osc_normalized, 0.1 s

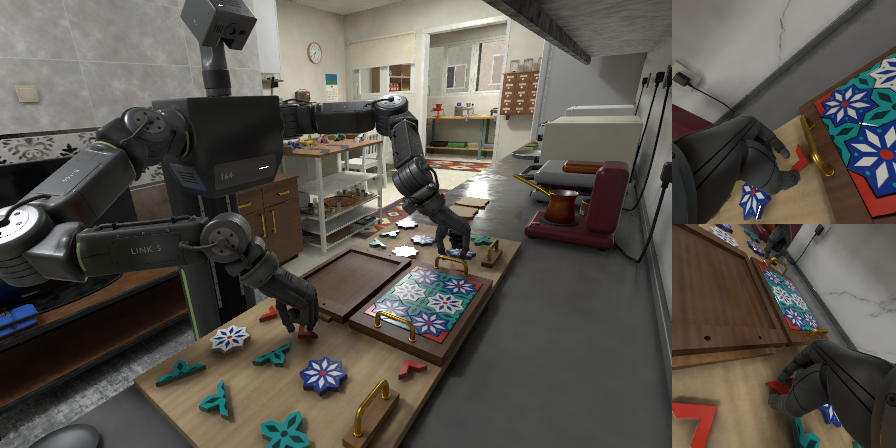R 479 -199 931, 0 0 -100, 80 60 0, 10, tips 12 24 105, 13 55 105, 5 37 62, -8 34 56, -18 33 50. L 610 165 950, 0 0 -100, -96 -27 0, 9, tips 13 -24 104, 13 -54 105, 5 -36 62, -8 -34 56, -18 -33 50. Base. Camera 844 -537 1294, -59 73 -34, 79 61 -5

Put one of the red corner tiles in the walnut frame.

[0.003, -0.001, -0.005, 0.007, 0.003, 0.007, 0.91, 0.000, 0.019, 0.000, 0.000, -0.019, 0.000, 0.000, 0.000, 0.000, 0.000, 0.000, 0.000, 0.000, 0.000, 0.000, 0.000, 0.000, 0.000, 0.000, 0.000, 0.000, 0.78, 0.000, 0.000, 0.000, 0.000, 0.000, 0.000, 0.000, 0.000, 0.000, 0.000, 0.000, 0.000, 0.000, 0.000, 0.000, 0.000, 0.000, 0.000]
